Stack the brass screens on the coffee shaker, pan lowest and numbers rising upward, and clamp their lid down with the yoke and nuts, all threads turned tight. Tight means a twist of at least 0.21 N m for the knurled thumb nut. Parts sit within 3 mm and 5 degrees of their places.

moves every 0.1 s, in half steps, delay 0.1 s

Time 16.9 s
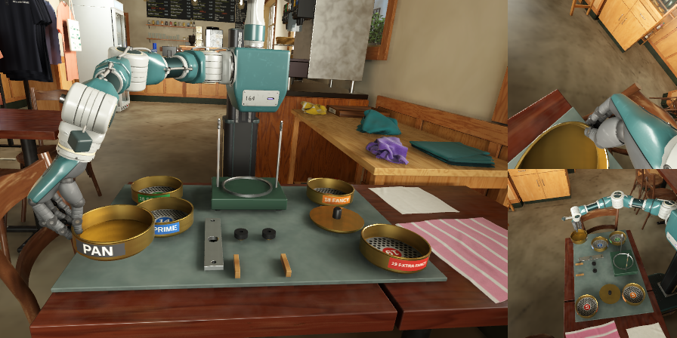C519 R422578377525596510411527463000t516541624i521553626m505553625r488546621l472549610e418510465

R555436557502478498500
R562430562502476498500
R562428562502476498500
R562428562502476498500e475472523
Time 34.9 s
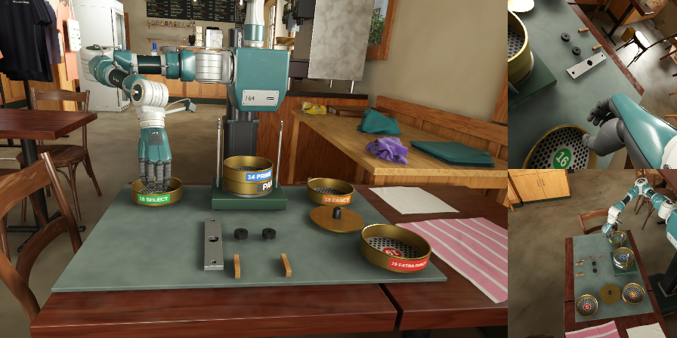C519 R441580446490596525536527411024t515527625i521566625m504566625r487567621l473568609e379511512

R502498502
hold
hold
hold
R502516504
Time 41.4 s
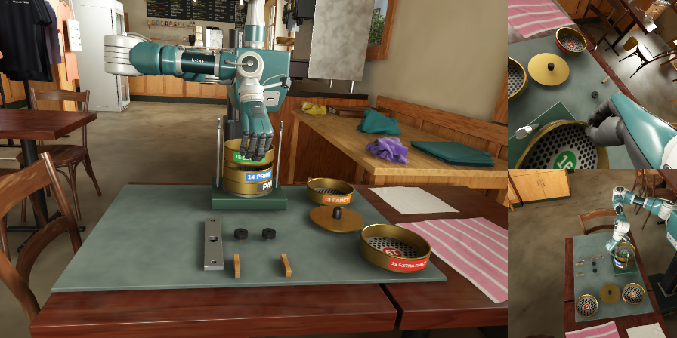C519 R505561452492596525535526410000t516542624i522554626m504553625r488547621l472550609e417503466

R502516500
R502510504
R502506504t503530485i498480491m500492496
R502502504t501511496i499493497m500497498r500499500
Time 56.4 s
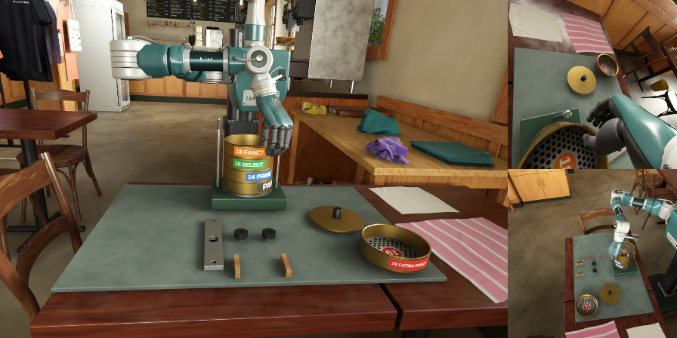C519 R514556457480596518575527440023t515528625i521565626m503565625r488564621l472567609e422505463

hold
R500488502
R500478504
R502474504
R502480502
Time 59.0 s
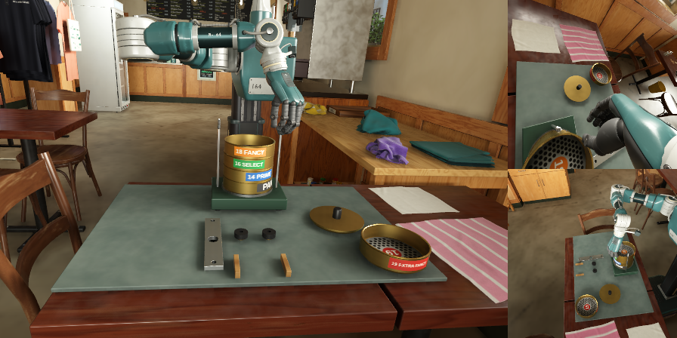C519 R522541456480596518575526440022t515528625i521565626m503565625r488566621l473568609e429493461

B525553501
B524550501
B521543501
B516532501
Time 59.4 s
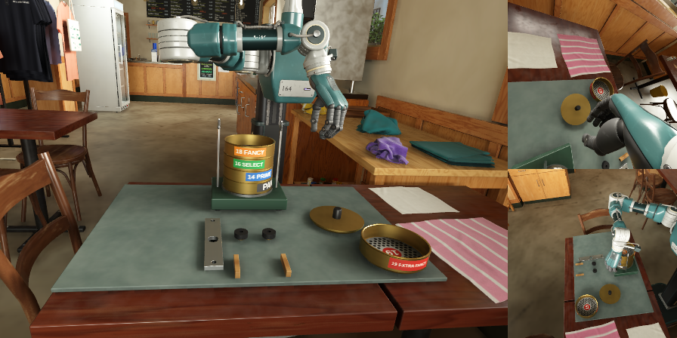C519 R548541452479596518576527440022t515528625i521565626m503565625r488566621l473568609e453493457

B509519500
hold
hold
hold
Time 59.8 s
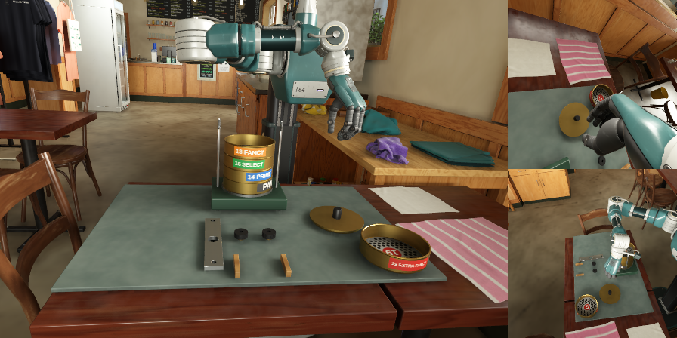C519 R555541450480596518576527440022t515528625i521565626m503565625r488566621l473568609e463493456

hold
hold
hold
hold
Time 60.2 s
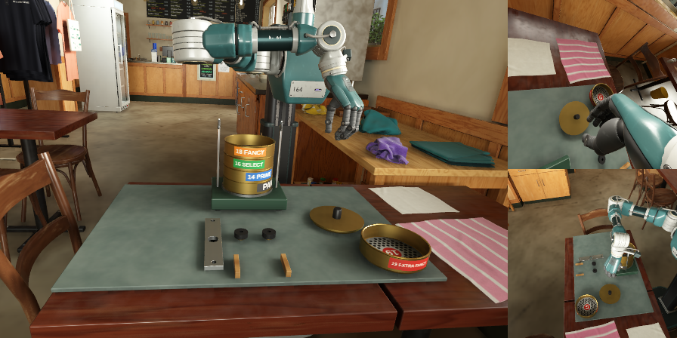C519 R554541450480596518576527440022t515528625i521565626m503565625r488566621l473568609e463493456

hold
R504506490500508500500m501501500
R511516474500516500500t500499500i500501500r500501500l500501500
R517524458500526500500
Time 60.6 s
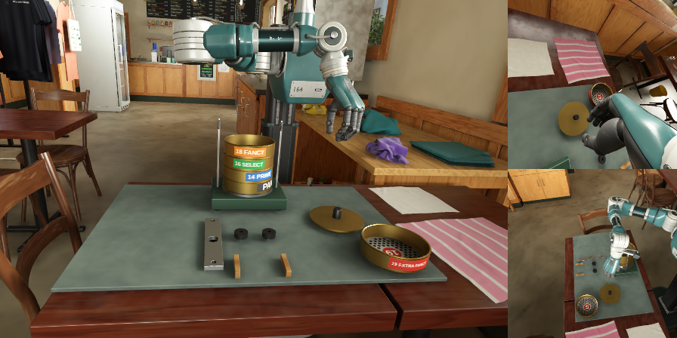C519 R555542449481596519573527437022t515528625i521565626m504565625r488566621l473568609e463493455

R519530448498532500500m500501500
R519532442498534502500
R520534440498536502500
R520534440498536500500
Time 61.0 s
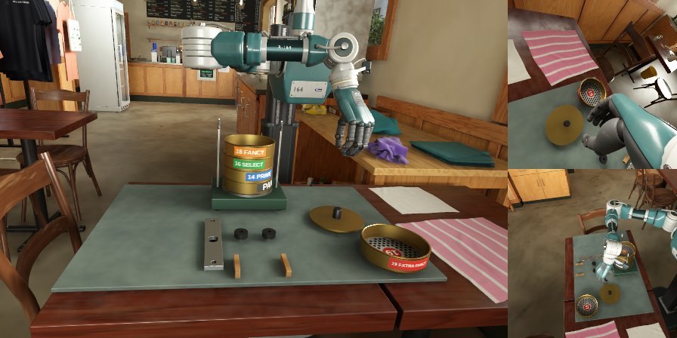C519 R559549437485596523556527422024t515527625i521566626m504566625r488567621l473569609e469496453

R519534442498536500500e532510489
R519532442498536500500
R521532443498538500500
R519534442498536500500
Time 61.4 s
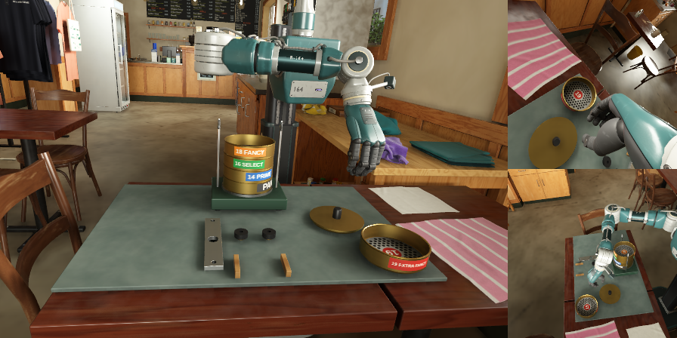C519 R563556424491596526533528410024t515527625i521566626m504566625r488567621l473569609e476499450

R520532440498536500500
R520532440496536502500
R521532443498536502500
R521532443498536500500e556512493
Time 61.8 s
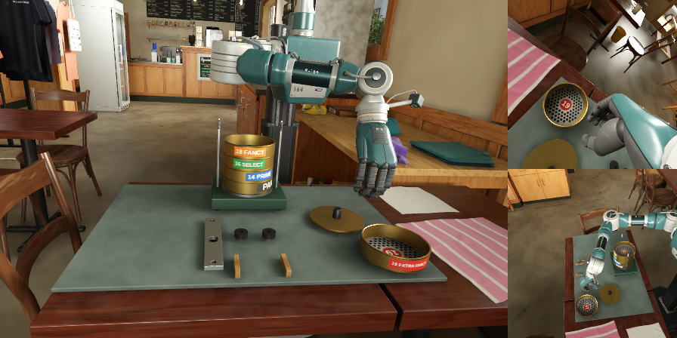C519 R568564410498596527507527404024t515527625i521566626m504567625r488567621l473569609e486503448

R519532442498536500500
R519530442496536500500
R519532442498536500500
R521530445498536500500
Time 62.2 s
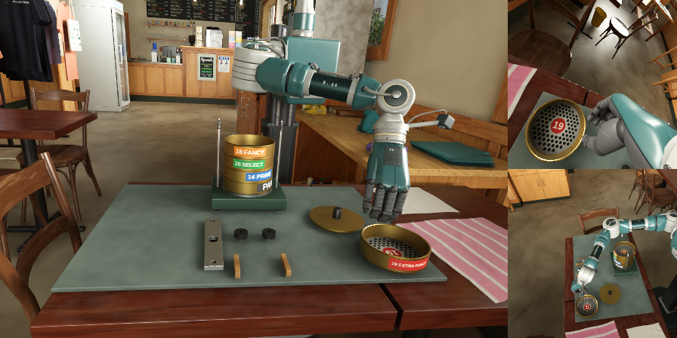C519 R572571397505596527481527406024t515527625i521566626m504567625r488567621l473569609e499506447

R519528450498532500500
R513528464496522500500
R507526480496512500500
R502516494498506500500
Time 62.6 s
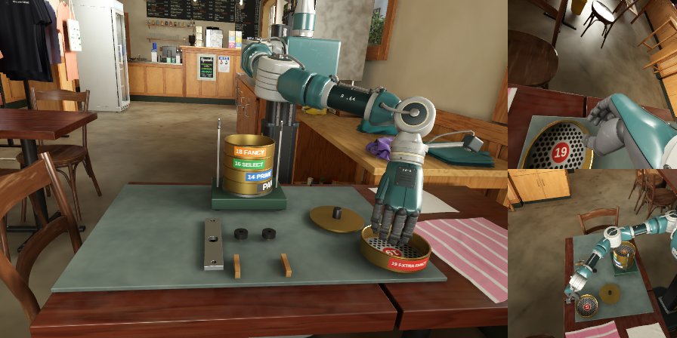C519 R575578387510596525463527411024t515527625i521566626m504567625r488567621l473569609e513511449

hold
hold
hold
R504518502
R506536502
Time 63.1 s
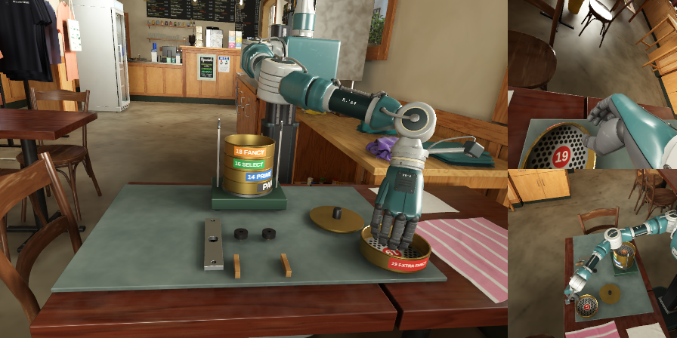C519 R576580387511596524461527412024t515527625i521566626m504567625r488567621l473569609e515512449

R506544504
R502540502498500502500t500504500i500496500m500497500r500498500l500497500
R502536504t500506500i500494500m500495500r500496500l500495500
R502530504t500506500i500494500m500495500l500495500
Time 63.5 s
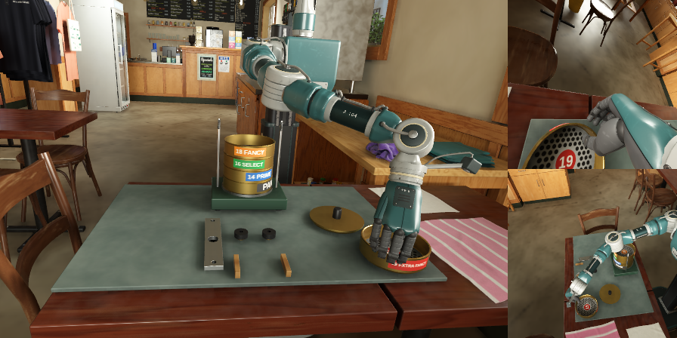C519 R576588387511596524461527412023t515528625i521565626m504566625r488567621l473568609e518517451

R500516504t500506500i500493500m500495500r500496500l500495500
R500504502t500505500i500494500m500495500r500496500l500495500
R500498502t500505500i500493500m500495500r500496500l500495500e510494500
Rt500505500i500493500m500495500r500496500l500495500
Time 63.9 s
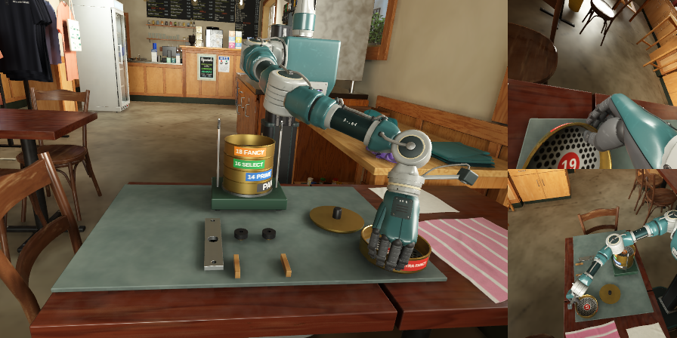C519 R576592387510597524461526412009t515535625i521557626m504560626r488562621l472562609e519519451

Rt500505500i500498500m500494500r500496500l500495500
Rt500505500i500499499m500494500r500496500l500495500
Rt500509497i499492497m500498499r500493500l500492500
Rt503524489i498483494m500495496r500490500
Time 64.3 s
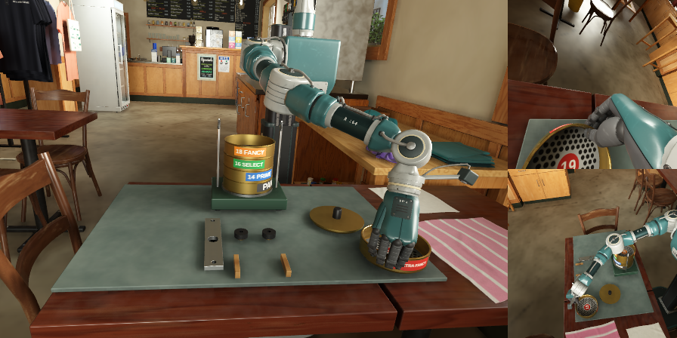C519 R576592387510597524461526412000t515539626i521554626m504554627r488556621l472555609e520518451

Rt505537479i498477490m501491494
R500496504t506540476i498475488m501489494
R500484504i499474487r501494497
R500468502r501494497
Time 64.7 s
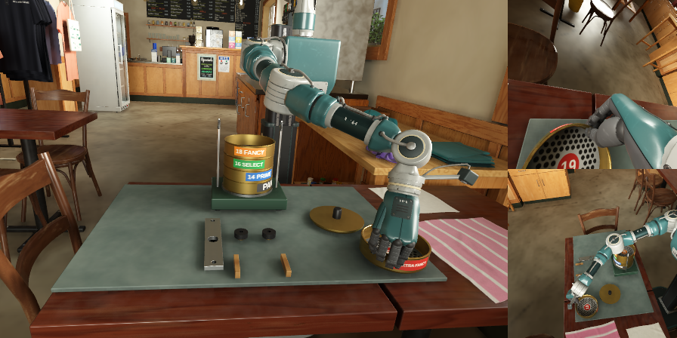C519 R576592387510597524461526412000t515541624i521552626m505553625r487549622l472549609e519517451

R500450502t506540476
R500442504r501496498
R502446504
R500460502
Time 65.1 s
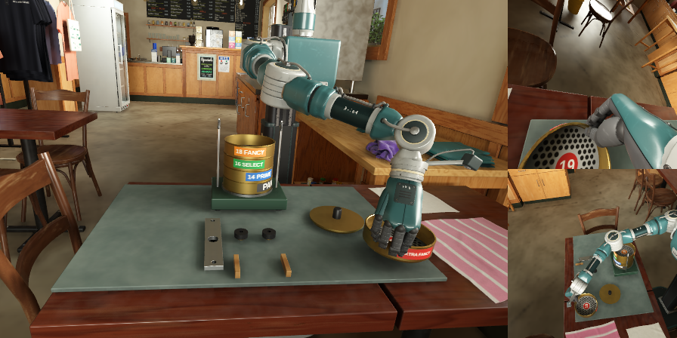C519 R576584387510597523461525412000t515541624i521552626m505553625r488547621l472549609e517514450

R500478502
hold
R502496504
R502496504502500500500
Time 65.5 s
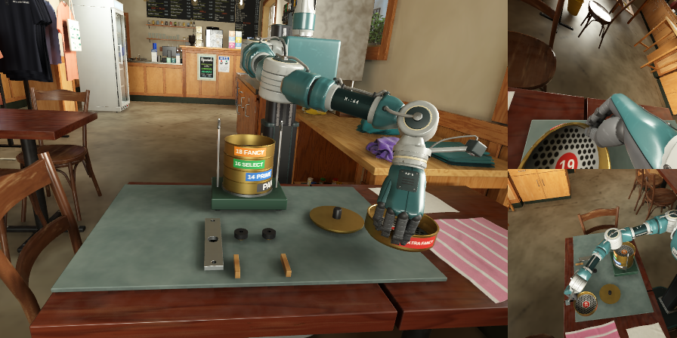C519 R576579387510597523461526412000t515541624i521552626m505553625r488548621l472549609e516511449

R500496504
hold
R500494506502498498500
R500484516502492498500
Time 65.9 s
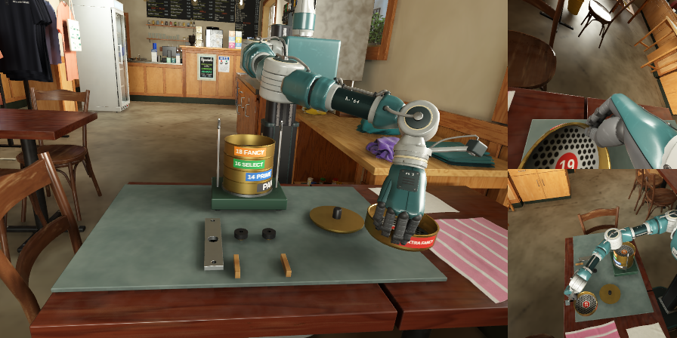C519 R576579387510597524461526412000t515541624i521552626m505553625r488548621l472549609e516511449

R497468530500484500500
R493452548500476500500e448472489
R492440560502470500500e438468492
R492434566502466500500e440464494
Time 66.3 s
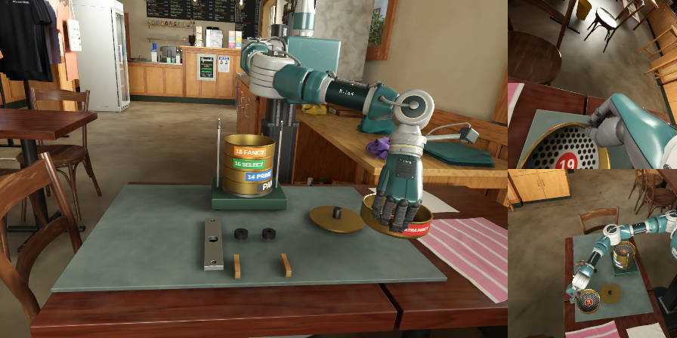C519 R575571394507597525474526407000t515541624i521552626m505553625r488547621l472549609e504506447

R494434568502464500500
R494432568502462500500
R494430566504462498500
R492430566504464498500
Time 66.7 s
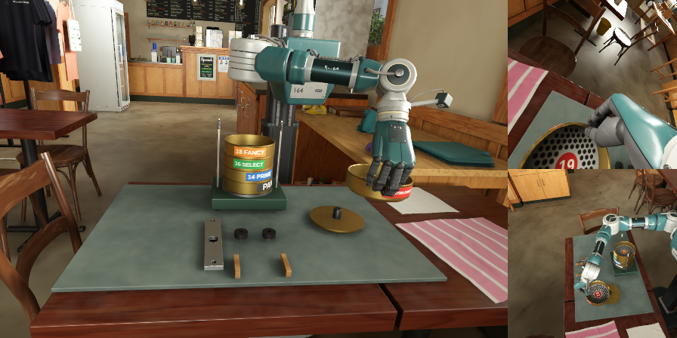C519 R574559406501597525496525403000t515541624i521552626m505553625r488547621l472549609e495500447

R492432568502464500500
R494432568502464500500e470468505
R494432568504464500500e470464507
R494430568502464500500m499491496
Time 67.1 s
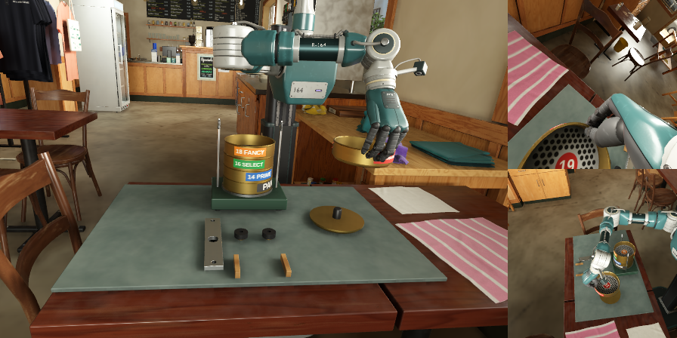C519 R572544420495597524522525406000t515541624i521552626m505553625r488547621l472549609e486494448

R494432566502464500500
R494434564502464500500
R494440560504468500500m501493497
R497452548504476500500
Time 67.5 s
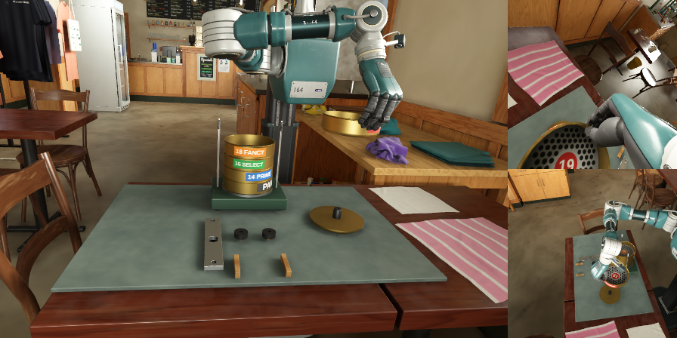C519 R569528435489597522549524416000t515541624i521552626m503552625r488547621l472549609e480486450

R499466532502482500500
R502482516
hold
hold
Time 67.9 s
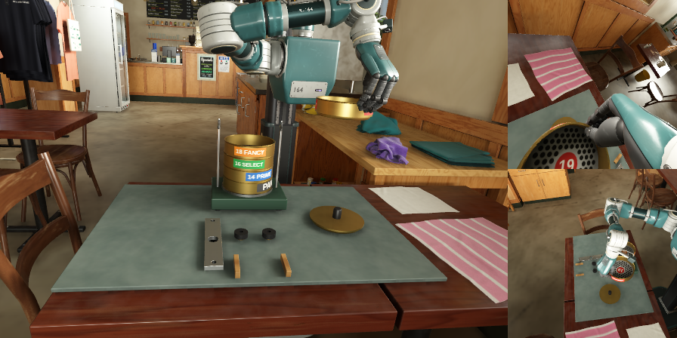C519 R569523441487597521558524422000t515541624i521552626m504552625r488547621l472549609e479485451

hold
R500498504502500502500
hold
R502498502 B499497500
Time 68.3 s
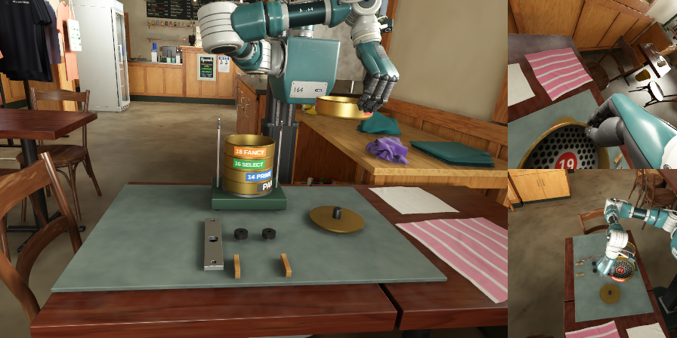C519 R569523441486597521558525422000t515541624i521552626m504552625r488547621l472549609e479485451

B495490500
B489481501
B483471501
B478462500
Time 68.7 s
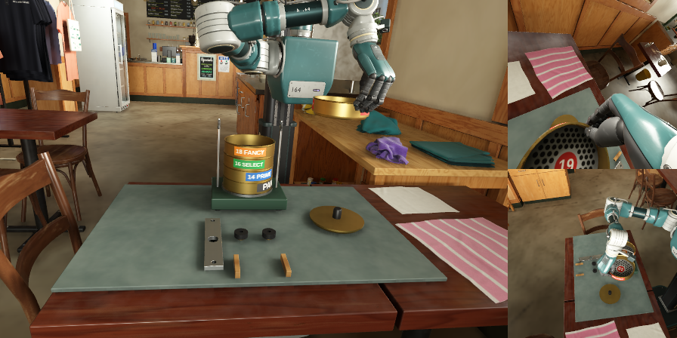C519 R565523441486597521558526422000t515541624i521553626m504552625r488547621l472549609e475485452

B475455500
B473451500
B472449501
B472450501
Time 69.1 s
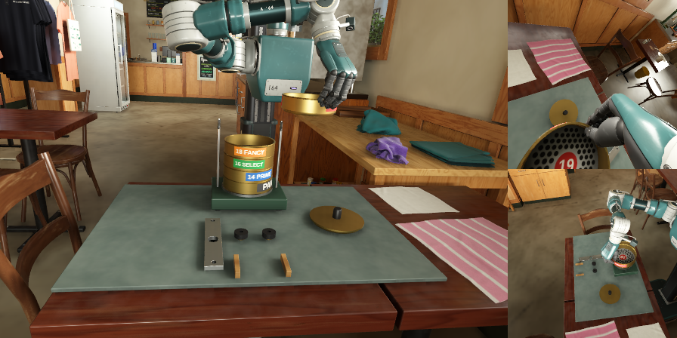C519 R541523447486597521558525422000t515541624i521552626m504552625r488547621l472549609e448485458

B474453501
B476457500
R504498502500500502500 B480463500
B484471500
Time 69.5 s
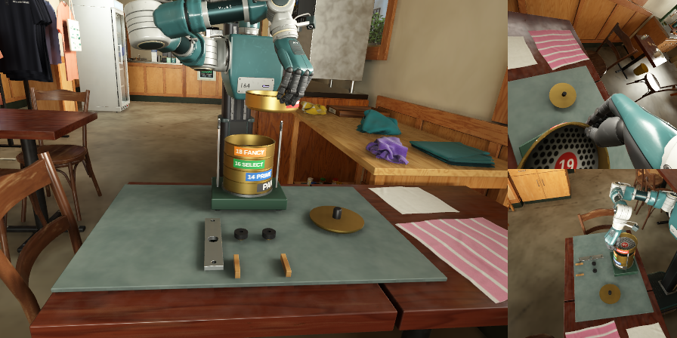C519 R521523452486597521558525423000t515541624i521552626m504552625r488547621l472549609e432485461

R504498502 B489481500
B495491500
hold
hold
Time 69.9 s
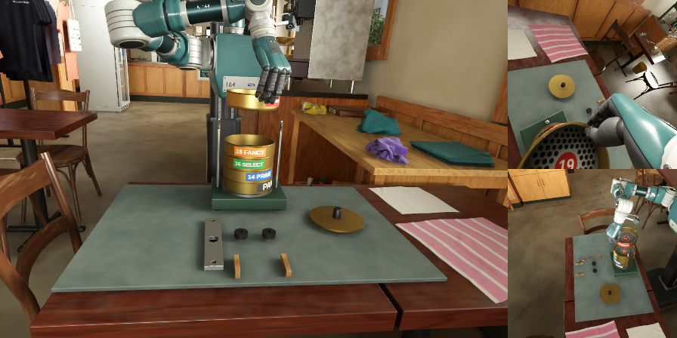C519 R510523454486597521558525422000t515541624i521552626m504552625r488547621l472549609e422485463

hold
hold
hold
hold
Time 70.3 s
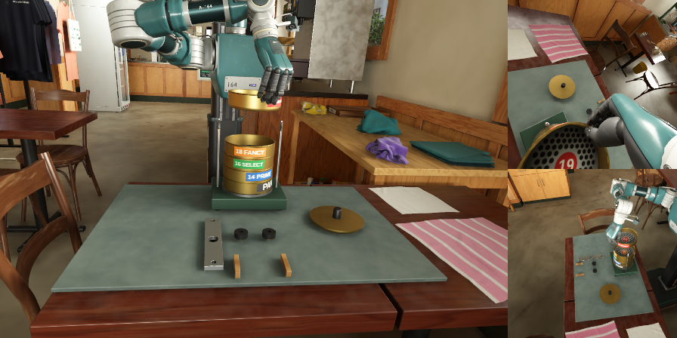C519 R512523454486597521558525423000t515541624i521553626m504552625r488547621l472549609e422485463

hold
R500520504
R496546506502500500500
R496568506
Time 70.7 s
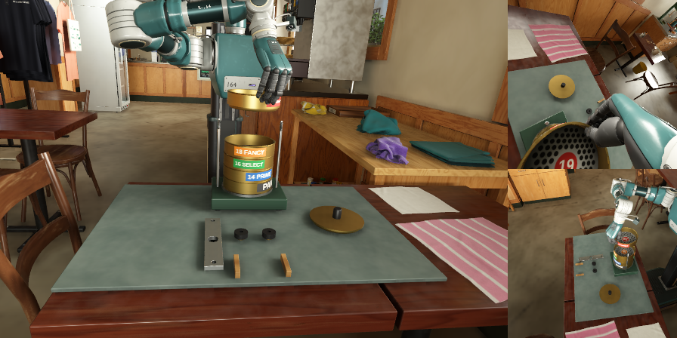C519 R511524454486597521558525422000t515541624i521552626m504552625r488547621l472549609e422486463

R498574506
R500564504500500500500
R502546502
R502524504
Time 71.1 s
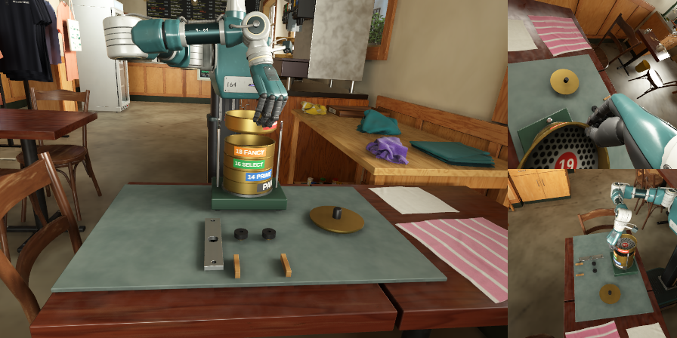C519 R510539455486597521558525423000t515541624i521553626m504552625r488547621l472549609e419494463

hold
Rt505540476r500498499
hold
R502498502
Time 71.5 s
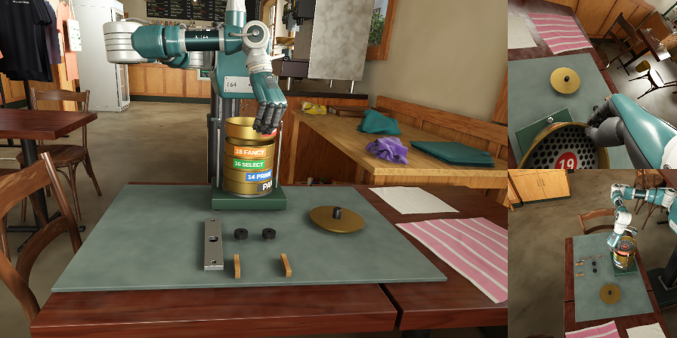C519 R510543455487597521558525423000t515541624i521553626m504552625r488547621l472549609e419496463

R502506500502500500500
R502514498
R500518498
R500514502
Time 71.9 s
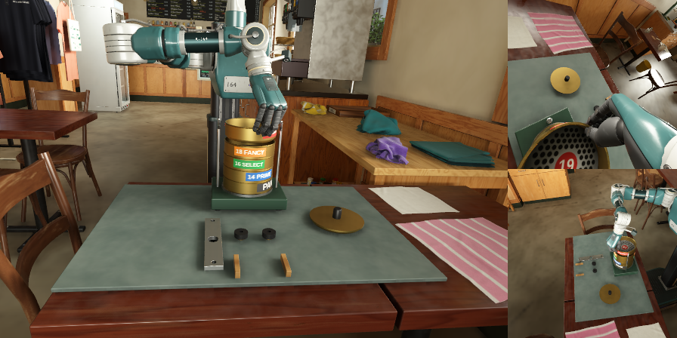C519 R510545454487597522558525423000t515541624i521553626m504552625r488547621l472549609e419497463

R502510504500500500500e496502500
R502506504t503532484i498480491m501495497e498498502
R502504504500500500500t501511496i499493497m500498499r500499500
Rt500499500i500501500m500501500r500501500
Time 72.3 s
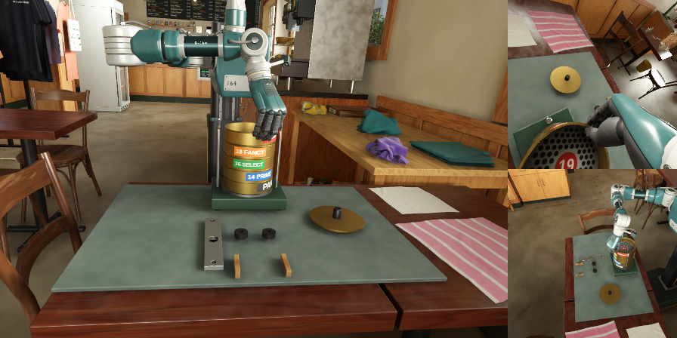C519 R510547454487597522558525423000t515541624i521553626m504552625r488547621l472549609e419497463

Rt500499500m500501500r500502500l500502500
Rt500499500i500502500m500502500r500503500l500503500
Rt500499500i500502500m500503500r500503500l500504500
Rt500495499i500506499m500506500r500507500l500506500
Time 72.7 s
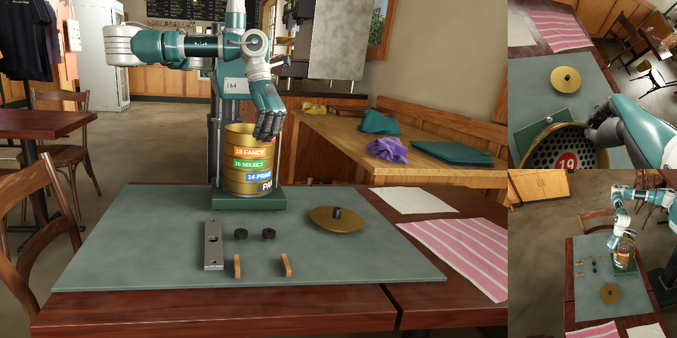C519 R510547454487597522558525423002t515538625i521555627m504554625r488549621l472551609e419498463

Rt500489499i500512500m500511500r500513500l500514500
Rt500490499i500510499r500511500l500513500
Rt500494500r500510500l500509500
Ri500501499l500505500
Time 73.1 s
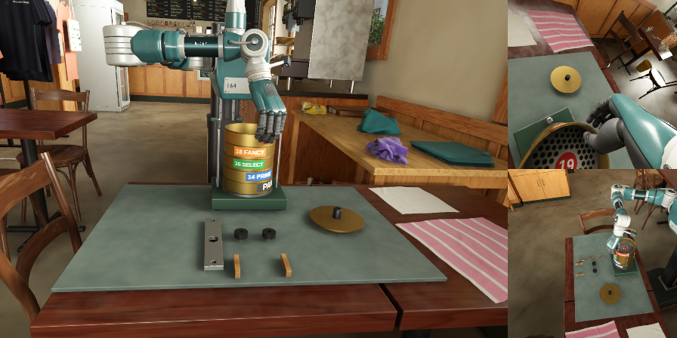C519 R510547454487597522558525423022t515529624i521565626m504565625r488562621l472564609e419498463

hold
hold
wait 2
Rt500496501i500506502m500502501r500499500
Rt499484502i501519503m501512502r501488493l502496499
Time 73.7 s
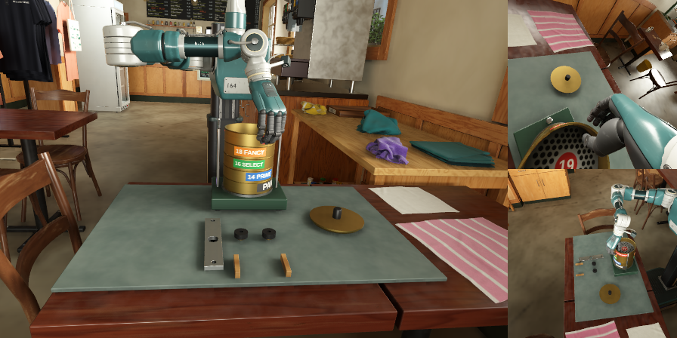C519 R510547454487597522558525423023t515528624i521566625m504566625r487566621l472568609e419498463

Rt500470501i502528501m501527502r502478476l505480488
Rt500467499i502533498m502531501r502475457l508470468
Rt501474496m502529498r502486456l505477458
Rt500486497r501496473l502492463
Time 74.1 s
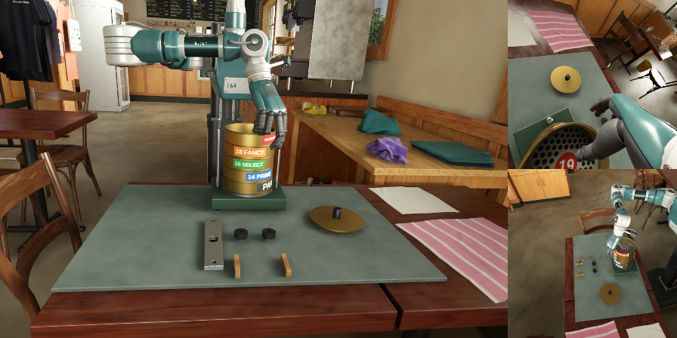C519 R510547454487597522558525423085t515496625i523598626m505594628r490540588l479541588e419498463

Rl500501481
Rr500500498l500500495
Ri500501500r500501496l500500498
R502500502r500500498
